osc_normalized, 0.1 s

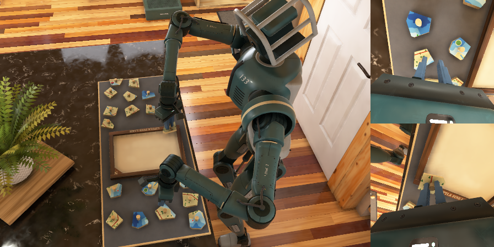R 395 35 76, 0 0 -100, 70 72 0, 13. L 415 380 71, 18 0 -98, 2 -100 0, 26. Base. Camera 363 1033 1236, -2 -66 -75, -100 1 2

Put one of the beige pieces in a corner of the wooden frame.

[0.002, 0.010, -0.049, -0.005, -0.006, -0.007, 0.99, -0.024, 0.045, -0.001, 0.000, 0.000, 0.000, 0.52, 0.000, 0.000, 0.000]
